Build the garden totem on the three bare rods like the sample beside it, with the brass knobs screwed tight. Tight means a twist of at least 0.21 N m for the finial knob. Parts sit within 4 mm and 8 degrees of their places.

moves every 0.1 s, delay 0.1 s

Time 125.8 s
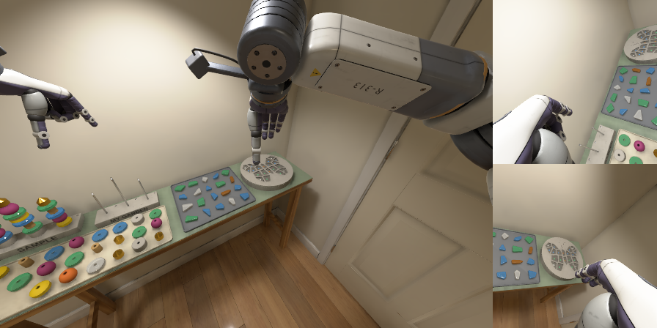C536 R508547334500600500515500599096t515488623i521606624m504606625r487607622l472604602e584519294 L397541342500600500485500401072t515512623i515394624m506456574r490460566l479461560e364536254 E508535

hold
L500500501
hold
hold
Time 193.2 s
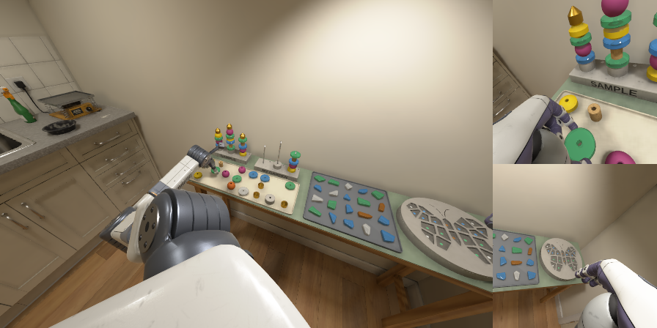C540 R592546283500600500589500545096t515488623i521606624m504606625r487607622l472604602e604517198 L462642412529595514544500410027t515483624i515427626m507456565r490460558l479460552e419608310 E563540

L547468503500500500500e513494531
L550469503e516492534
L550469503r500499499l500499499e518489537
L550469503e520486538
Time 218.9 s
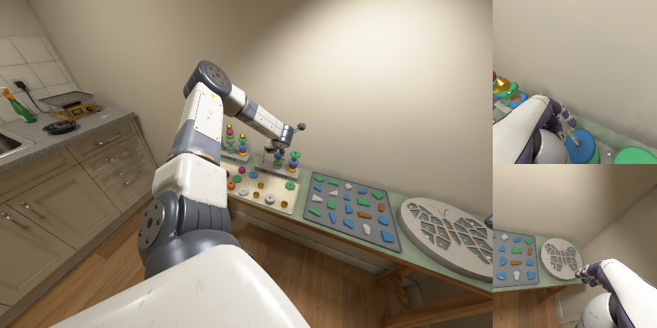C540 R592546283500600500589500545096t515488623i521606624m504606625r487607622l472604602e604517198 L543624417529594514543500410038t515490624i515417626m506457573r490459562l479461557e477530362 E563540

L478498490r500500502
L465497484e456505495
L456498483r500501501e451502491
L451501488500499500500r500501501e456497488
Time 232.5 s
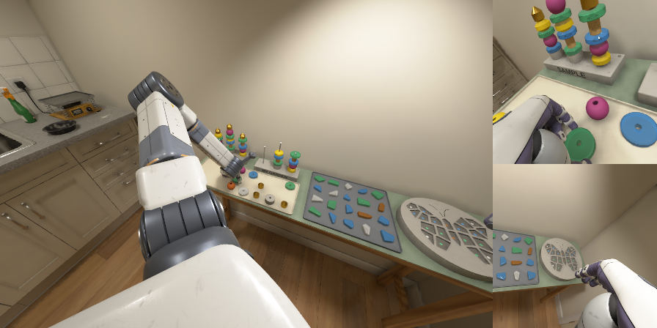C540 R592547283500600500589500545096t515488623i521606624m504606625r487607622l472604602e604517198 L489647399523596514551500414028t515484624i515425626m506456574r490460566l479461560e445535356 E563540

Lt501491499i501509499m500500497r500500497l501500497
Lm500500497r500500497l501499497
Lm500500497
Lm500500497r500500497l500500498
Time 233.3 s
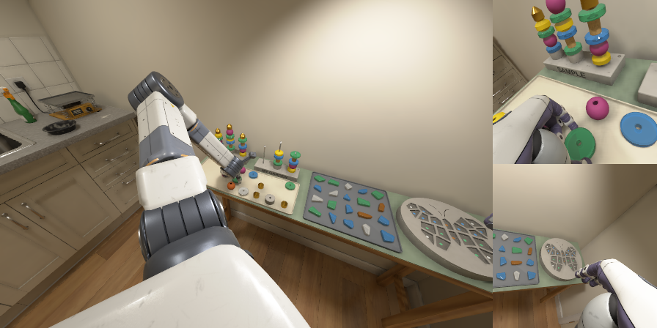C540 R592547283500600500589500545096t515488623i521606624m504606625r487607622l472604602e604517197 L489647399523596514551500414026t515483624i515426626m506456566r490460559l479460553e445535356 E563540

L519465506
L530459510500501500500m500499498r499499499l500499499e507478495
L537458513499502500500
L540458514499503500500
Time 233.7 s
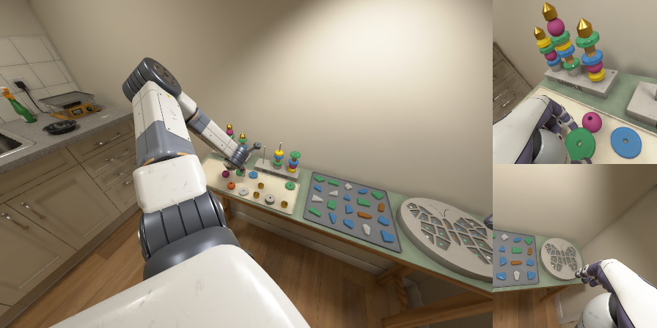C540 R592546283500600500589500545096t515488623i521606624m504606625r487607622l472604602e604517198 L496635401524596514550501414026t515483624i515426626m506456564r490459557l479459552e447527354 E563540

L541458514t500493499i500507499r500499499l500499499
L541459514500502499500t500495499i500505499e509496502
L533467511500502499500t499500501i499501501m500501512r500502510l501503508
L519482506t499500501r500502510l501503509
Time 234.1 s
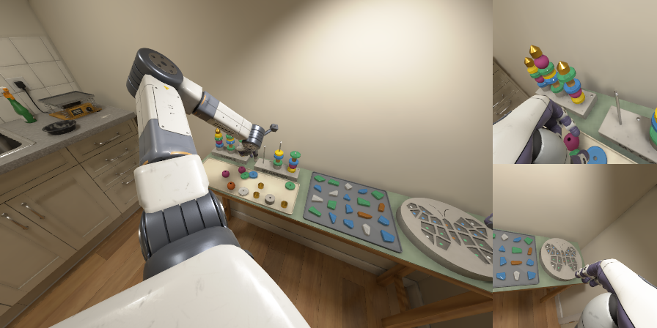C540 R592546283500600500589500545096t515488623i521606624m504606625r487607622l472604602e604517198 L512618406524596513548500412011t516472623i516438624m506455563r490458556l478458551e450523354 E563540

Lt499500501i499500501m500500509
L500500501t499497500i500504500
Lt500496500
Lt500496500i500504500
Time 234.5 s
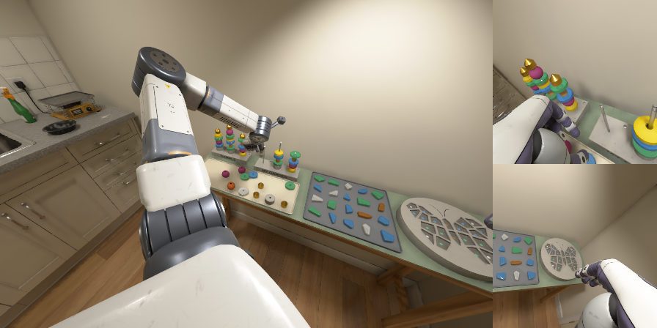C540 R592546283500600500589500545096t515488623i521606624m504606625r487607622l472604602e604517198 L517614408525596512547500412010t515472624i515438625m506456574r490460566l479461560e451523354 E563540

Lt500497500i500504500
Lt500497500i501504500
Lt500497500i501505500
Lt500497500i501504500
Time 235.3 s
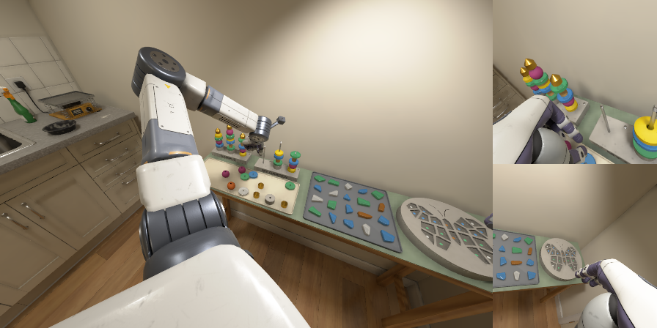C540 R592546283500600500589500545096t515488623i521606624m504606625r487607622l472604602e604517198 L517614408525596513547500412000t515467624i517448625m506456574r490460566l479461560e451523354 E563540

L497504499500497500500t500519501i498474501m500500501r500500501l501500500
L494508498500494500500t499526501i498469501m500500501r500500501
L489515496501490499500
L485521494501485499500
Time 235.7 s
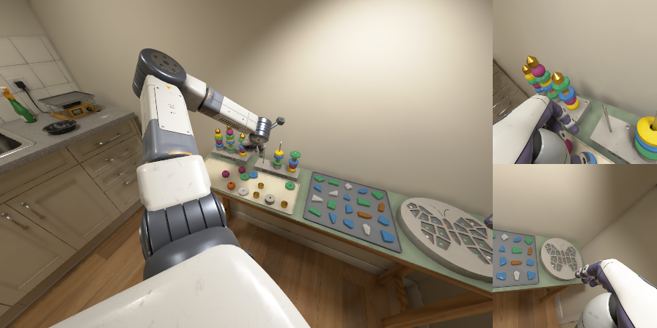C540 R592546283500600500589500545096t515488623i521606624m504606625r487607622l472604602e604517198 L516615408524596514550500414024t515480625i515426626m506456575r490460566l479461559e451524355 E563540

L482525493501483499500
L481526493501482499500
L481526493501482499500e500524507
L482525494501482499500e499525506
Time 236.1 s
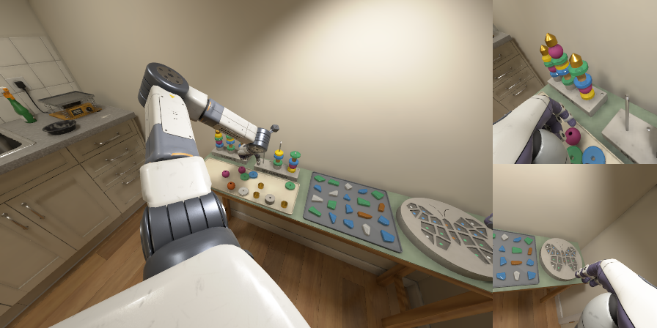C540 R592546283500600500589500545096t515488623i521606624m504606625r487607622l472604602e604517198 L509624405522595520568500427038t514490625i515417625m506456574r490460566l479461559e450532357 E563540

L482524494501482500500e497527505
L483522494501484500500
L487516496501488500500
L493510498501493499500
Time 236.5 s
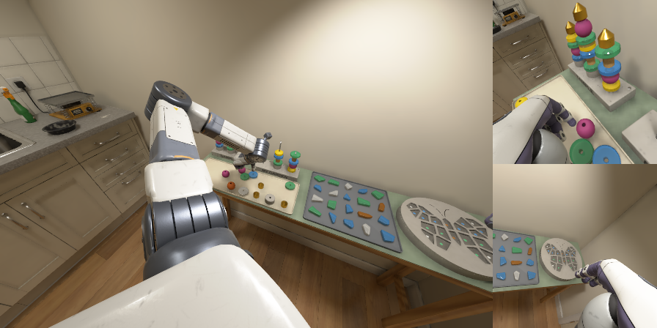C540 R592546283500600500589500545096t515488623i521606624m504606625r487607622l472604602e603517198 L501634403517595526584500445038t514490625i515417625m506456574r490460566l479461560e449542359 E563540

hold
L499501499500499500500
hold
hold
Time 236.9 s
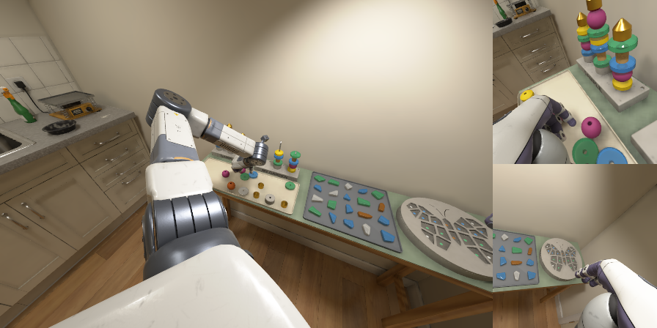C540 R592546283500600500589500545096t515488623i521606624m504606625r487607622l472604602e604517198 L499636403516595528587500451038t514490625i515417625m506456574r490460566l479461560e448545359 E563540

L501506500
L501513500
L500521500
L499525501
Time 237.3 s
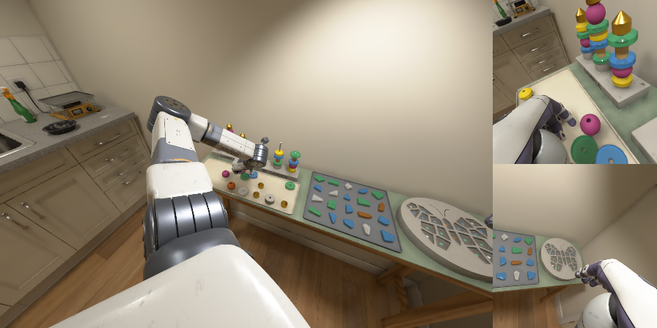C540 R592546283500600500589500545096t515488623i521606624m504606625r487607622l472604602e603517198 L500639403516595528587500451038t514490625i515417625m506456574r490460566l479461560e447550359 E563540

L499523500
L500516500e492537492
L501507500e496520495
L500503499e499508498
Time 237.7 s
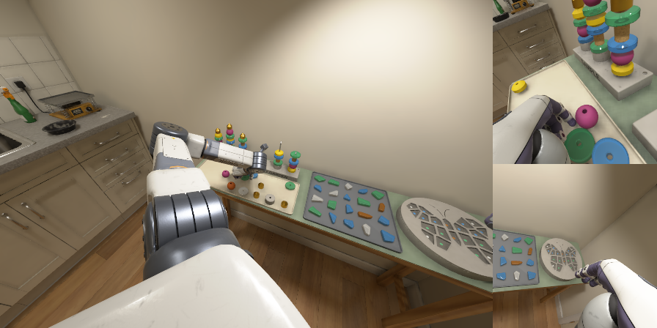C540 R592546283500600500589500545096t515488623i521606624m504606625r487607622l472604602e604517197 L500647403516595528587500451038t514490625i515417625m506456574r490460566l479461560e443566357 E563540

Le500501500
hold
hold
hold
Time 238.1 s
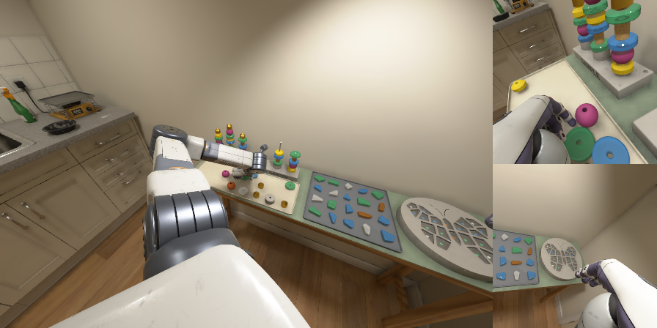C540 R592546283500600500589500545096t515488623i521606624m504606625r487607622l472604602e604517198 L500647403516595528587500451038t515490625i515417625m506456574r490460566l479461560e442568356 E563540

Lt500495500i500505500
hold
Li500505500
Lt500496500i500505500
Li500505500
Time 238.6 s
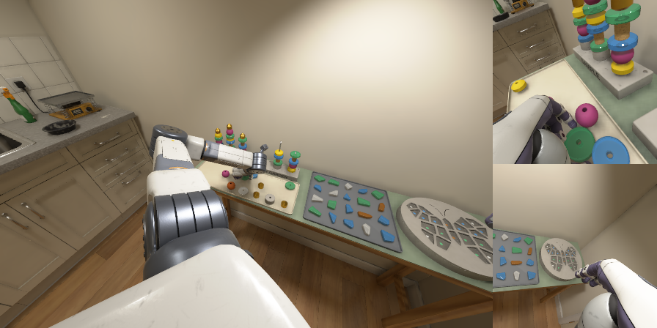C540 R592546283500600500589500545096t515488623i521606624m504606625r487607622l472604602e603517198 L500647403516595528587500451033t515486625i515422626m506456574r490460566l479461560e442568356 E563540

Lt500496500i500505500
Lt500496500i500501500
Lt500495500
Lt500498499i500504499
Lt501494499i501509499m500500498r500500498l500500499
Lt500492498i501511498m500500497r500500497l500500497
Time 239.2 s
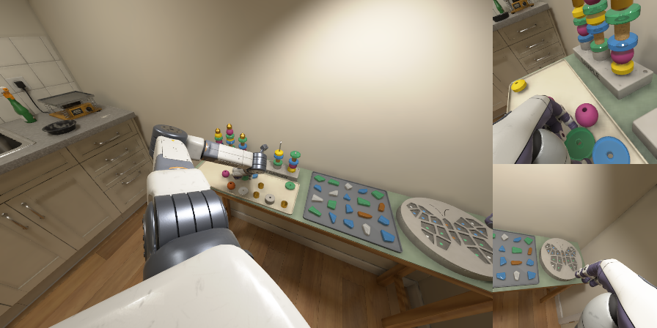C540 R592546283500600500589500545096t515488623i521606624m504606625r487607622l472604602e603517198 L500647403516595528587500451028t515484625i515426625m506456574r490460566l479461559e442568356 E563540

Lt500491499m500500497r500500497
Lt501490499m500500497r500500497l501500497
Lm500500497r500500497
Lm500500497r500500497l501500498
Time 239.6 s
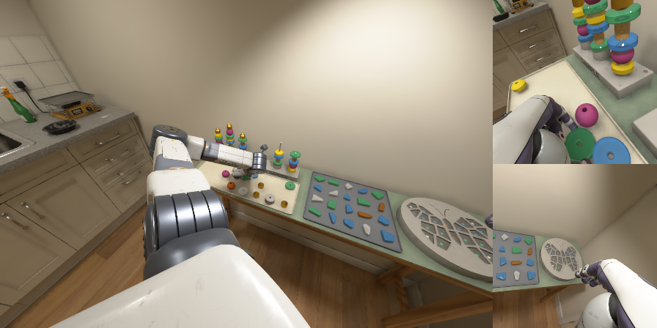C540 R592546283500600500589500545096t515488623i521606624m504606625r487607622l472604602e604517198 L500647403516595528587500451027t515483624i515427625m506456570r490460562l479461556e442568356 E563540

Lm500500497r500500497l500500498
hold
L500499500m500500497r500499497l500500498
L500493500
L501485501t500491499m500500497l500499498
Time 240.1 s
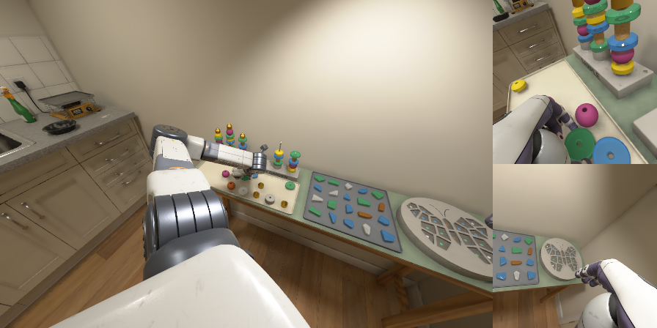C540 R592546283500600500589500545096t515488623i521606624m504606625r487607622l472604602e604517198 L499647403516595528587500451027t515483624i515427625m506456566r490460559l479461553e442568356 E563540

L506471502500502500500e515450510
L512459503500505500500m500499498r499499499l500499499e518439508
L521454507500509500500e515449504
L527455510500512500500e508468500
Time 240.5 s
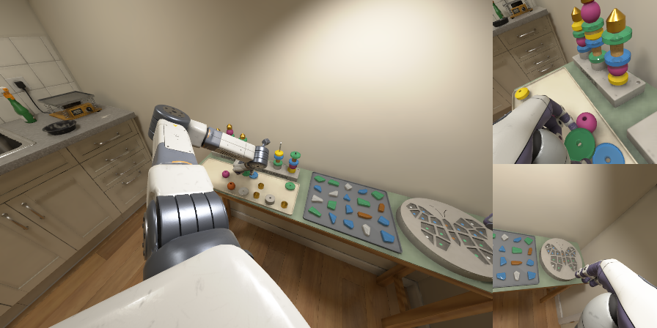C540 R592547283500600500589500545096t515488623i521606624m504606625r487607622l472604602e604517197 L502638403517595528585500448027t515483624i515427625m507456563r490459557l479460552e447552359 E563540

L532458511500515500500r500498499l500499500e508479500
L534458512500516500500e507483500
L534459512500516500500e509483500
L534459511500515500500
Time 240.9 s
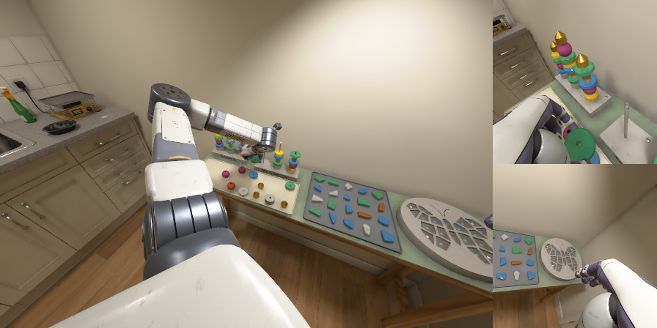C540 R592546283500600500589500545096t515488623i521606624m504606625r487607622l472604602e604517197 L514620407522594524574500433027t515483624i515427625m506455563r490457556l478459551e450541359 E563540

L535458512500515500500
L535459512500515500500
L538468514500516500500
L540479514500515500500
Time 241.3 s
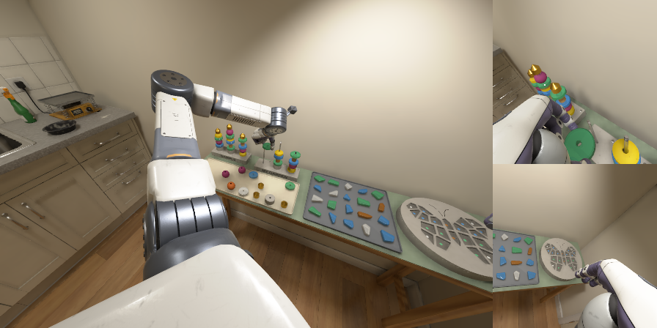C540 R592546283500600500589500545096t515488623i521606624m504606625r487607622l472604602e604517198 L528604412526595519558500419027t515483624i515427625m506455563r490457556l478459551e455533359 E563540

L534490511500511500500
L524496508500507499500
L511500504500504499500
hold
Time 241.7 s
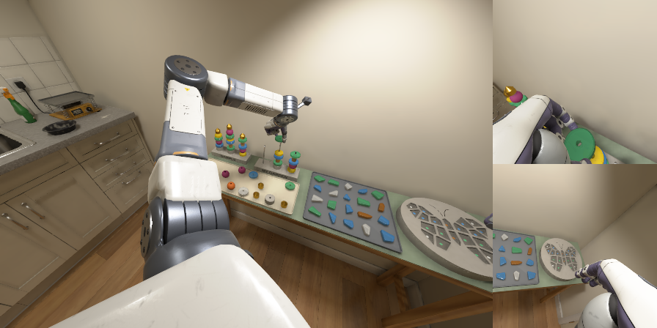C540 R592547283500600500589500545096t515488623i521606624m504606625r487607622l472604602e603517198 L542598416529595514545500410027t515483624i515427625m506455563r490457556l478459551e464527359 E563540

hold
hold
hold
L501502500
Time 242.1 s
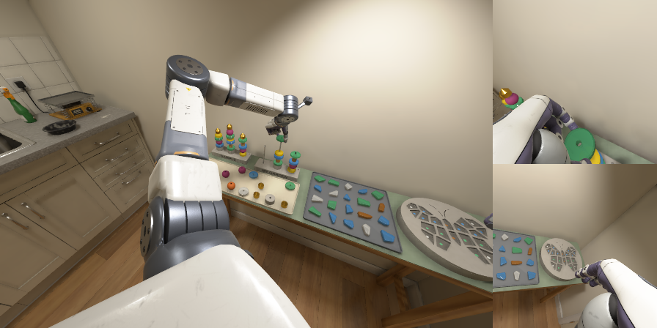C540 R592546283500600500589500545096t515488623i521606624m504606625r487607622l472604602e604517198 L543598416529595514543500410027t515483624i515427625m506455563r490457556l478459551e465527360 E563540

L500505501
L500508501
L500511500
L500514500
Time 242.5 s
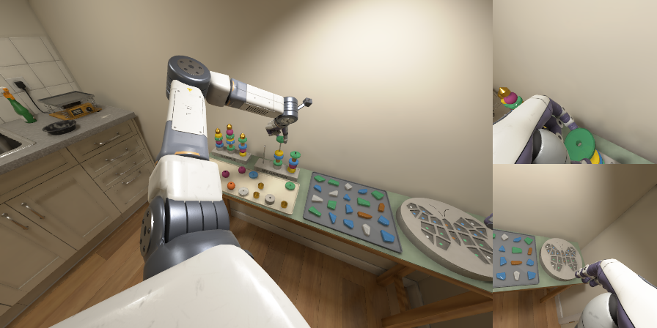C540 R592546283500600500589500545096t515488623i521606624m504606625r487607622l472604602e604517198 L543600416529595514543500410027t515483624i515427625m506455563r490457556l478459551e465527360 E563540

L500516500
L500522500
L500528500
L500525500
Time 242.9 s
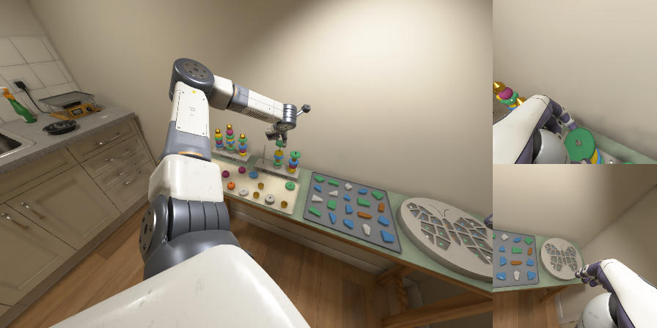C540 R592546283500600500589500545096t515488623i521606624m504606625r487607622l472604602e604517198 L543607416529595514543500410027t515483624i515427625m506455563r490457556l478459551e467529361 E563540

L499517500
L500508500
hold
hold
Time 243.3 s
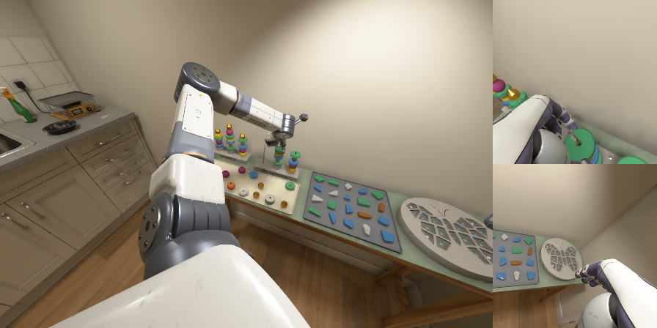C540 R592546283500600500589500545096t515488623i521606624m504606625r487607622l472604602e603517197 L543615416529595514543500410027t515483624i515427625m506455563r490457556l478459551e470531362 E563540

hold
Lt501493499i501506499
Lt500498500i500502500
Lt500501500i500499500
Lt500503500i500497500
Lt500505500i500495500
Lt500506500i500492500m500501505r500502503l500501502
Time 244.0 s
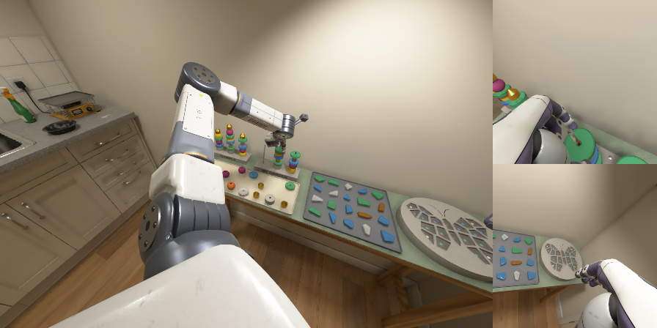C540 R592546283500600500589500545096t515488623i521606624m504606625r487607622l472604602e604517198 L543614416529595514543500410030t515485624i515425625m506455563r490457556l478459551e470531362 E563540

Lt500503500i500494500m500502507r500503504l501502505
Lm500501509r500501505l500501504
L499500499r500501503
L494500494m500499504r500500502l500500502
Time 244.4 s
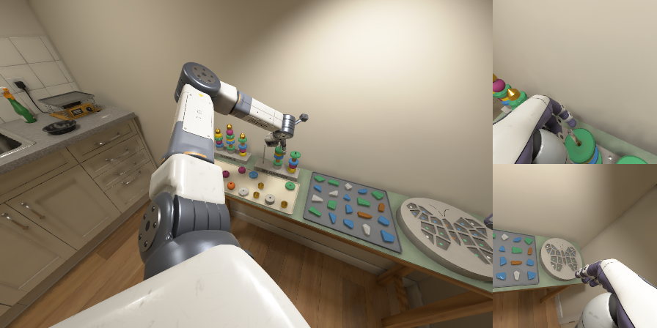C540 R592546283500600500589500545096t515488623i521606624m504606625r487607622l472604602e604517198 L543614416529595514543500410037t514490624i515418625m506457570r490459560l478460555e470531362 E563540

L486502489t500499500r500500502
L471507487500499500500r500500502e467512497
L459513487500498500500m500500501r500500502l501500502e454525495
L456519491500497500500r500500502e454527493
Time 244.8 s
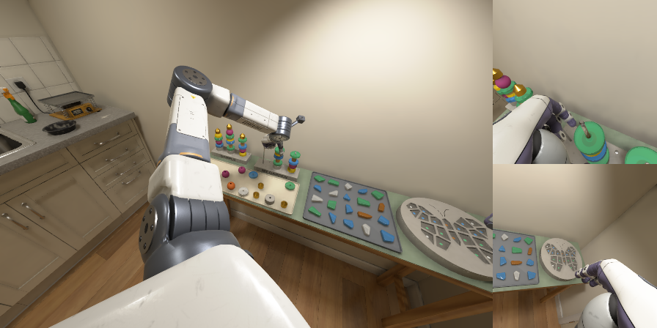C540 R592547283500600500589500545096t515488623i521606624m504606625r487607622l472604602e603517198 L537615413529595514543500410037t515489624i515418625m506456574r490459563l478460557e462533361 E563540

L459522496r500500502e471508492
L459523501500498500500r500500502l500500501
L455524503500497500500
L450526503500496501500
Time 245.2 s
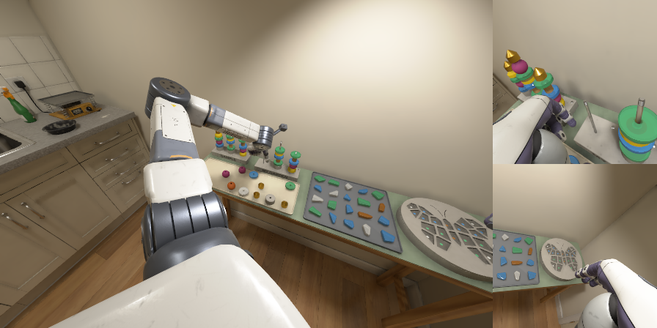C540 R592546283500600500589500545096t515488623i521606624m504606625r487607622l472604602e604517197 L520623411529594515546500411037t515489624i515418625m506456574r490460565l479461559e450537358 E563540

L448527503500496501500
L454524502
L466518502500498500500
L480510501
